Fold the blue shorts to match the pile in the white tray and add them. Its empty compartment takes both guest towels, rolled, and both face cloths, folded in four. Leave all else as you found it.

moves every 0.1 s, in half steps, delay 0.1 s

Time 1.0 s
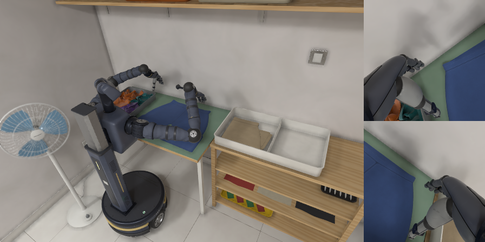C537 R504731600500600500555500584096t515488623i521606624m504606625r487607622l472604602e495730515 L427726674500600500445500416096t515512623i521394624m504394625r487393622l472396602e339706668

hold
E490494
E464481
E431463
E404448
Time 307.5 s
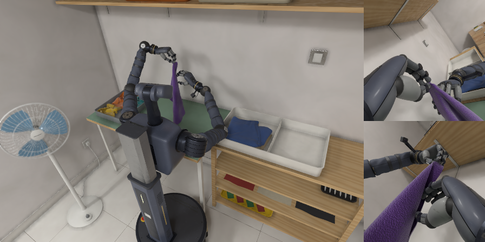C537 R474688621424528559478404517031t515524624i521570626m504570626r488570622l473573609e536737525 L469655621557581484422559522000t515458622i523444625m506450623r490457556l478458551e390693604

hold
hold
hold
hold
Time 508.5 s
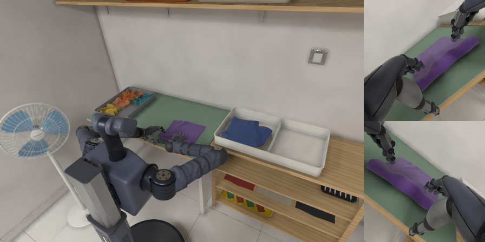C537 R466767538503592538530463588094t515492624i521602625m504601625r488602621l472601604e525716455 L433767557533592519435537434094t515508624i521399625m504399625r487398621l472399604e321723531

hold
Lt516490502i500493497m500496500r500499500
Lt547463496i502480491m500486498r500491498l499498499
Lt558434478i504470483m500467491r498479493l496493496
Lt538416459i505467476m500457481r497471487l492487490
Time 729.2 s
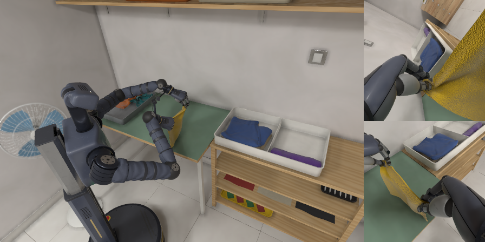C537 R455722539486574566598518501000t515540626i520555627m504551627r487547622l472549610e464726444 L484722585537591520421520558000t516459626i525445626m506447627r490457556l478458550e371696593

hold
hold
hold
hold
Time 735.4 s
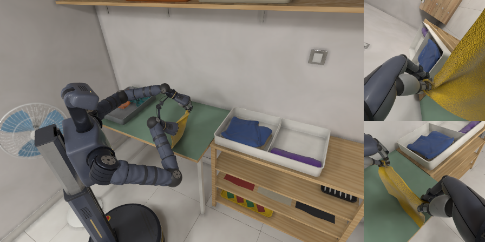C537 R459726533486574566598519500000t515540626i520554627m504551627r487547622l472549610e467725436 L488725579537590521421519558000t516459626i525445626m506447627r490457556l478458550e374698592

R465476507e516458522 L464478509
R463480503e513460519 L462480505
R471496496e510474507 L468494499
R481514491e506490495 L480514493
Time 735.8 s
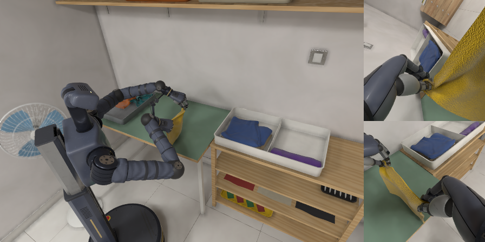C537 R452723534486574566598518500000t515540626i520554627m504551627r487547622l472549610e470718439 L480722580538590520422520559000t516459626i525445626m506447627r490457556l478458550e367696594

R494528491e501508486 L493530493
R504536491500500503500e497518480 L503538492502500501500
R514538488499502504500e498520472 L513538489
R522532484501502506500e500516466 L522532484503498502500
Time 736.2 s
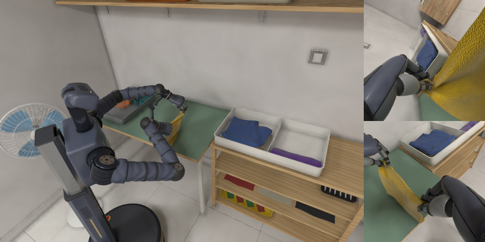C537 R452729533485574566598519500000t515540626i520554627m504551627r487547622l472549610e470719437 L480728579537591521421519559000t516459626i525445626m506447627r490457556l478458550e366698594

R527528480500502507500 L526526482504498505500
R530524480500502507500 L529522481
R531520481500502507500 L531520481503498502500
R531518481501502508500 L531520481505498504500
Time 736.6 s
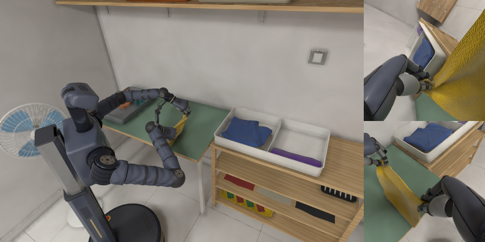C537 R459735528483573566597525498000t515540626i520554627m504551627r487547622l472549610e470723428 L487735574534591523420515558000t516459626i525445626m506447627r490457556l478458550e374701591

R534516477501502508500e497516463 L532514479505498504500
R535512476500502507500e496514465 L534512477505498504500
R536510477500504507500 L535510479505498504500
R536508477500504510500 L535508479505498504500
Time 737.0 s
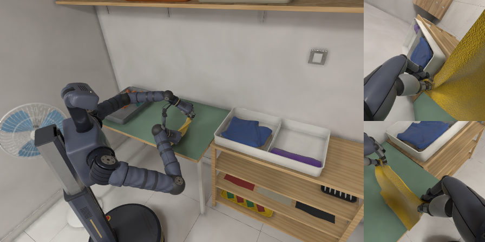C537 R466738524480572566595530496000t515540626i520554627m504551627r487547622l472549610e470725420 L494738570531591526419511557000t516459626i525445626m506447627r490457556l478458550e383701587

R536508477500502510500 L536506477505498504500
R536508477500502510500 L536506477505498504500
R532508479500504507500 L532508479505498504500
R530510480499502504500 L529512481
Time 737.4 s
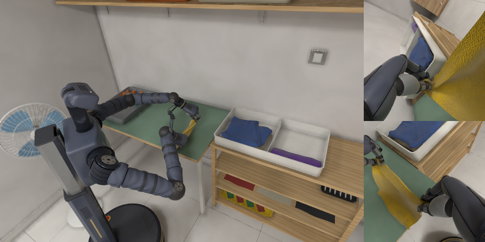C537 R473740520476570567593537494000t515540626i520554627m504551627r487547622l472549610e470726415 L501739566528592529418507556000t516459626i525445626m506447627r490457556l478458550e390700583

R525518483500500500500 L525520486
R521528485500498493500 L521528488498502496500
R517534487499496487500 L518534489495504494500
R513534489500494483500 L513536492493504493500
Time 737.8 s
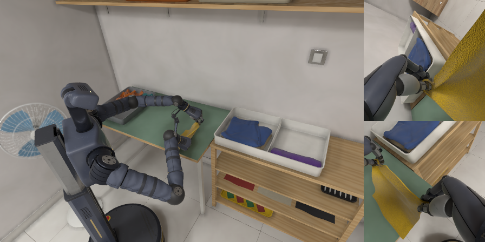C537 R478744516477571567594535495000t515540626i520554627m504551627r487547622l472549610e469726409 L506744562529591529418508557000t516459626i525445626m506447627r490457556l478458550e396702579

R509534491501494481500e494506478 L511536495493504490500
R506532495500494480500 L507534497491504489500
R502526497500494483500 L503528500491504491500
R500520497501496488500 L502518501495502494500
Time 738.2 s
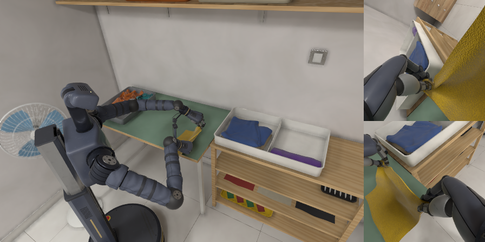C537 R480752515485574566598521500000t515540626i520554627m504551627r487547622l472549610e467729404 L508752561536591521421518559000t516459626i525445626m506447627r490457556l478458550e395710577

R498510499 L500508500
R498502499500500497500
hold
hold
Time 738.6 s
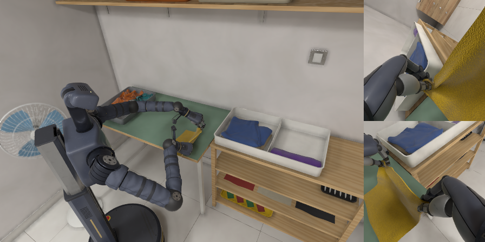C537 R480754515486574566598518500000t515540626i520554627m504551627r487547622l472549610e467729404 L508753561537591520421519559000t516459626i525445626m506447627r490457556l478458550e394711577

hold
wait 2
R496500502500498497500 L496502505498502499500
R493500507501496496500 L494502508498502496500
R490500507502496494500 L491502509
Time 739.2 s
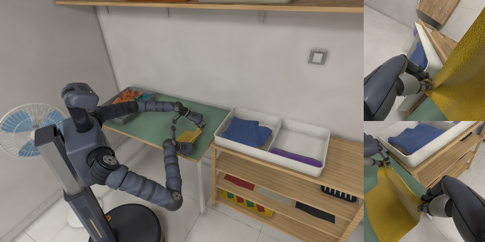C537 R480754515487574565599517501000t515540626i520554627m504551627r487547622l472549610e467730404 L508753561538591520422520559000t516459626i525445626m506447627r490457556l478458550e394711577

R490500507500498493500 L491500509497500498500
R491500506500498493500 L491500509497502498500
R490500507502496494500 L493502507
R490500507502496494500 L493504507500500497500e490498507
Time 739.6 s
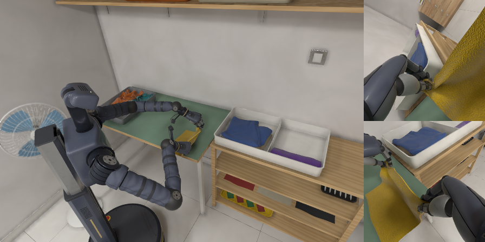C537 R478754517489575565599512503000t515541626i520554627m504551627r487547622l472549610e466731405 L506753563540590517423523559000t516459626i525445626m506447627r490457556l478458550e391712579

R490500507500496493500 L491502509498500496500
R490500507500498493500 L491502509497502498500
R490502507500498493500 L491502509497502498500
R491502506502496494500 L493502507497502498500
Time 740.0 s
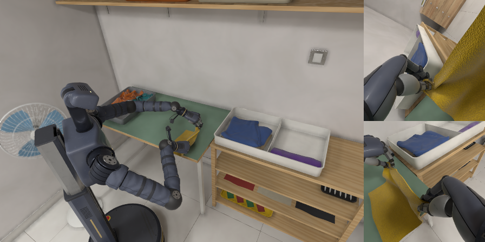C537 R476754518491575566600507505000t515541626i520554627m504551627r487547622l472549610e465731407 L505754564541590516423525559000t516459626i525445626m506447627r490457556l478458550e389712580

R491500506502496494500 L493502507498502496500
R491500506500496493500 L491502509498500496500
R490500507500496493500 L491504509497500498500
R490502507500498493500 L491504509497502498500
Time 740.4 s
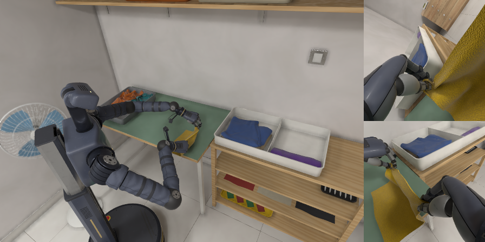C537 R474754520493575566600502509000t515541626i520555627m504551627r487547622l472549610e465733408 L503754566544589513425528559000t516459626i525445626m506447627r490457556l478458550e386714581

R491502506500498493500 L491504509
R491502506500496493500 L491502509498502496500
R489502505500496493500 L493502507
R489504505500498493500e502500504 L491504509497500498500
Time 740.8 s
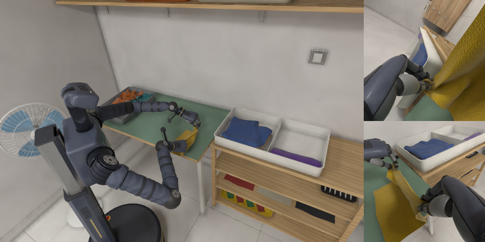C537 R473755522495575566599497510000t515541626i520555627m504551627r487547622l472549610e464734409 L501755567546588511426531560000t516459626i525445626m506447627r490457556l478458550e384715582

R491504506502498494500 L491504509497502498500
R491502506502496494500 L493504507498502496500
R490502507500496493500 L493504507
R490502507500498493500 L493504507498500496500
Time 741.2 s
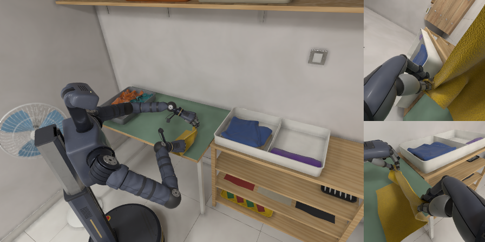C537 R471756523498575566599492513000t515541626i520555627m504551627r487547622l472549610e464734410 L499756569547588509427533560000t516459626i525445626m506447627r490457556l478458550e381717583

R491504506500498493500 L491504509497502498500
R491504506500496493500 L491504509497502498500
R491504506500496493500 L493504510498502496500
R491504506500496493500 L493504507498502496500
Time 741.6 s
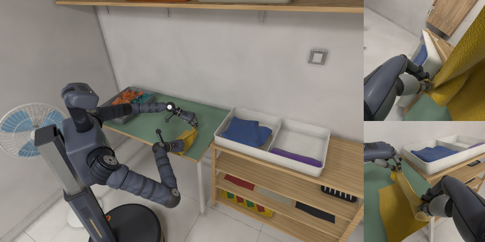C537 R469756525501575566598486515000t515541626i520555627m504551627r487547622l472549610e463736412 L497757571549587506428536560000t516459626i525445626m506447627r490457556l478458550e379719583

R491504506502496494500 L493504507
R491504506503498492500 L493506507497500498500
R491504506501498491500 L493504507497500498500
R491504506500496493500 L493506507498502496500
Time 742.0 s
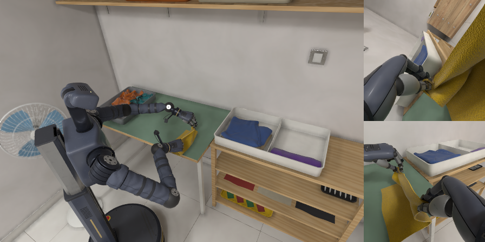C537 R467758526503574567597480517000t515541626i520555627m504551627r487547622l472549610e462737412 L496758572551586504430539559000t516459626i525445626m506447627r490457556l478458550e377721583

R491504506500496493500 L494506508498502496500
R491506506500496493500 L494506508498502496500
R491506506500498493500 L493506507497502498500
R492506504500498493500 L491506509497500498500
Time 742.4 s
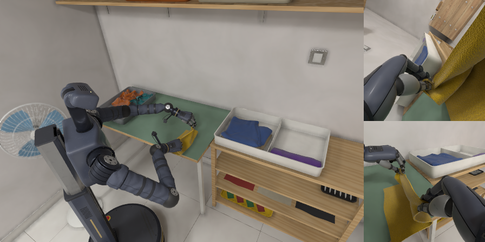C537 R466759528506574567595475520000t515541626i520555627m504551627r487547622l472549610e461738414 L494759573553585502432542560000t516459626i525445627m506447627r490457556l478458550e375723582

R491506506502496494500 L493506510498500496500
R491506506502496494500 L494508508498502496500
R491506506500496493500 L493508507
R492506504500496493500 L493506507497502498500
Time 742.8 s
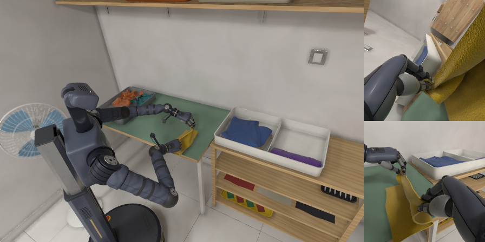C537 R464760529508573568593471521000t515541626i520555627m504551627r487547622l472549610e460739414 L493760575555584500433544559000t516458626i525445627m506447627r490457556l478458550e374725582

R492506504500498493500 L494506508
R492506504500498493500e499500504 L495508506498500496500
R492506504501496491500 L494506508498500496500
R491506506503496492500 L494508508498502496500
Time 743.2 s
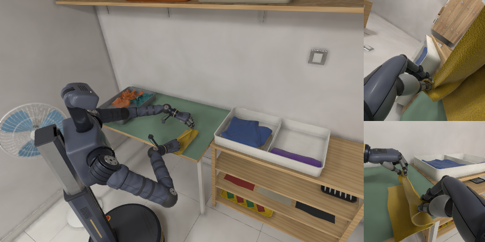C537 R463761530510573568591466523000t515541626i520555627m504551627r487547622l472549610e460740415 L491762576556583498434547559000t516458626i525445627m506447627r490457556l478458550e372727581

R491506506502496494500 L494508508498502496500
R492506504500496493500 L494508505497502498500
R492508504500496493500 L494508505497500498500
R492508504500496493500 L495508506498500496500
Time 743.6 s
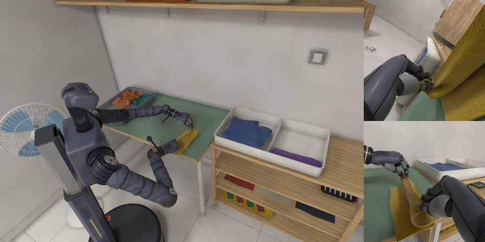C537 R461763532512572569588460525000t515541626i520555627m504551627r487547622l472549610e459741416 L490763577558581495436549559000t516458626i525445627m506447627r490457556l478458550e371729580

R492508504501498491500 L495508506498502496500
R492508504501496491500 L495508506498502496500
R492508504500496493500 L495508506498502496500
R494508505500496493500 L495508506497502498500
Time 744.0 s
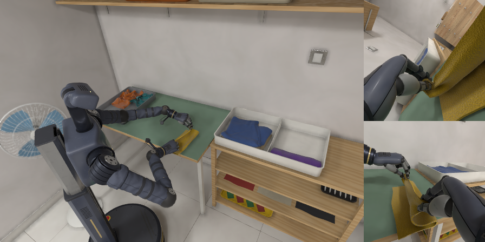C537 R460765533515570570585454528000t515541626i520555627m504551627r487547622l472549610e457742417 L488765579560579493438552558000t516458626i525445627m506447627r490457556l478458550e370731579

R492508504500496493500 L495508506497502498500
R492506504501496491500 L495510506498500496500
R492508504501496491500 L496510505498500496500
R492508504500496493500 L496510505497502498500
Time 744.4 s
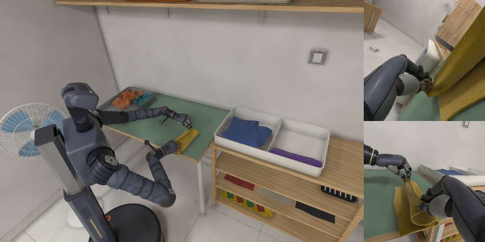C537 R458766534517569570581450529000t515541626i520555627m504551627r487547622l472549610e457743417 L487767580562578491439555558000t516458626i525445627m506447627r490457556l478458550e370733578

R492508504500496493500e501500506 L495508506497502498500
R493510503500496493500e499500504 L495508506498502496500e501502498
R495510504502498494500e498502503 L496510505498500496500
R493510503502498494500 L496510505498500496500
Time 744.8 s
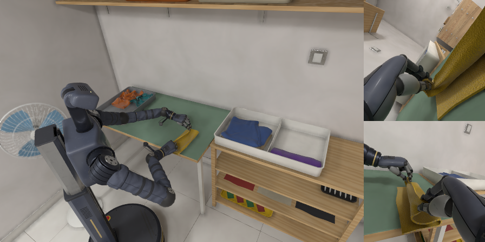C537 R457768536520568571577445531000t516542626i520555627m504551627r487547622l472549610e456743418 L486769581563576488442557557000t516458626i525445627m506447627r490457556l478458550e370734577

R493508503500496493500 L496510502498502496500
R493508503500496493500 L496510505497502498500
R493510503500496493500 L496510505497500498500
R493510503502496494500 L496510505498500496500
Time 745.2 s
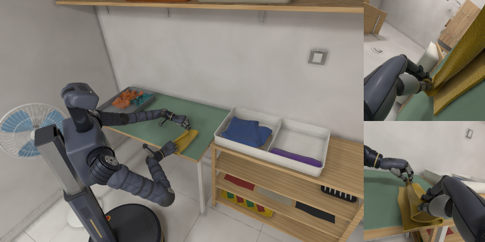C537 R456770536521567571574441533000t516542626i520555627m504551627r487547622l472549610e456744419 L485771582565575486443560557000t516458626i525445627m506447627r490457556l478458550e371735576

R493510503502496494500 L495510504498502496500
R493510500500498493500 L498510503
R494510501500498493500 L498510503498502499500
R494510501502496494500 L498510503
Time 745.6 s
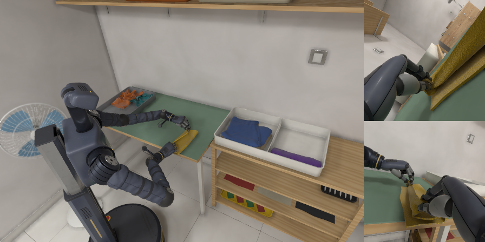C537 R455773537524565572570437534000t516542626i520555627m504551627r487547622l472549610e454745419 L484773583566573484445562556000t516458626i525445627m506447627r490457556l478458550e372736574

R494510501501496496500 L496512502497500498500
R494510501501498496500 L496512502498500496500
R494512501501498496500 L498512503
R494510501501498496500 L499510502498502499500
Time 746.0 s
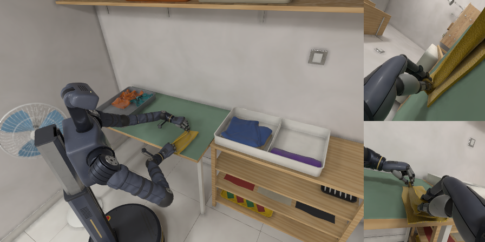C537 R454774538525564573567434535000t516542626i520555627m504551627r487547622l472549610e453746420 L483775583567572483446564555000t516458626i525445627m506447627r490457556l478458550e372737574

R496506499500498497500 L500508500
R498502499
hold
hold
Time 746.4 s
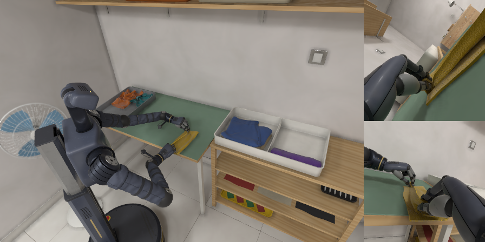C537 R454775538525563573565433535000t516542626i520556627m504551627r487547622l472549610e453746420 L483775583568571481448565555000t516458626i525444627m506447627r490457556l478458550e373737573

R501498498 L501502498
R502494497 L502498497
R504490495 L504496495499500502500
R505490494 L505494496
R506490495 L506492495498500499500
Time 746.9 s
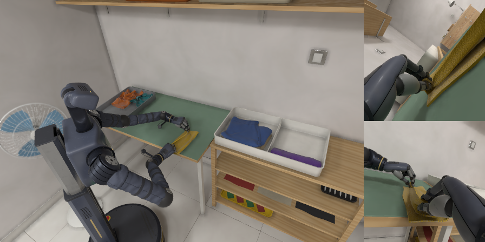C537 R454774538525563573565433535000t516542626i520556627m504551627r487547622l472549610e453746419 L483775583568571481447565555000t516458626i525445627m506447627r490457556l478458550e372737573

R506490495 L506490495
R505490496 L506490495
R505490496 L506490495498500499500
R506490495 L506490495497500500500
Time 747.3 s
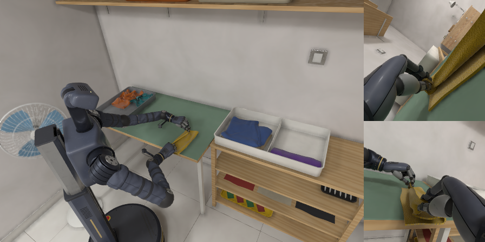C537 R455772537525563573565433536000t516542626i520555627m504551627r487547622l472549610e455745418 L484773582568571480447565554000t516458626i525445627m506447627r490457556l478458550e373737573

R506490495e510490497 L508490496
R506490495 L508492496
R508492496 L506492495498500499500
R507494493 L506492495
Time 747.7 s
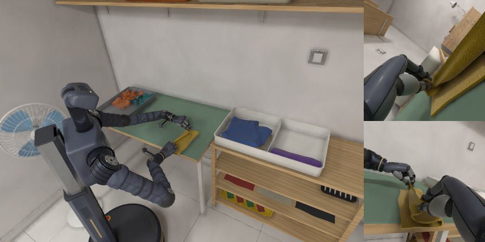C537 R457770536525563573565433535000t516542626i520555627m504551627r487547622l472549610e456743417 L486771581568571479447566553000t516458626i525445627m506447627r490457556l478458550e373737573

R507492493 L508492496498500499500
R509494494 L509494494
R509494494 L509496494498500499500
R509494494 L507496493
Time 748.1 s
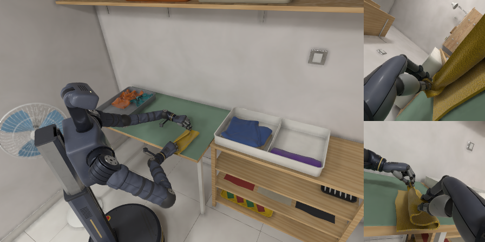C537 R459769535525563573565433536000t516542626i520555627m504551627r487547622l472549610e457742415 L488769580568570478448567553000t516458626i525445627m506447627r490457556l478458550e375736573

R509494494 L507496493
R509494494 L509496494
R509496494 L509496494498500499500
R509496494 L509496494
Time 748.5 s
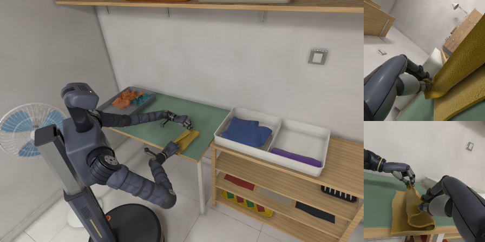C537 R461768534525563573565433536000t516542626i520555627m504551627r487547622l472549610e458741414 L490768578568570478448568552000t516458626i525445627m506447627r490457556l478458550e376736572

R509496494 L509496494
R509496494 L509496494500500497500
R509498494 L509496494
R509498494 L509498494
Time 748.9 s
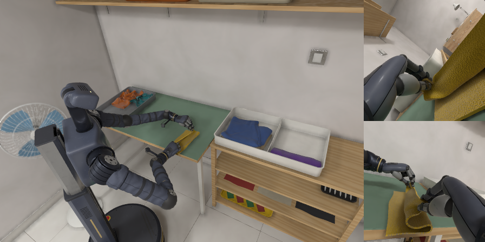C537 R463767532525563573565433535000t516542626i520555627m504551627r487547622l472549610e459740412 L491768577569568477449569552000t516458626i525445627m506447627r490457556l478458550e378736571

R504502498 L504502498500502497500
R497506500 L497506500498502496500
R493508503 L492508504
R492508504e499502509 L492510504498500499500
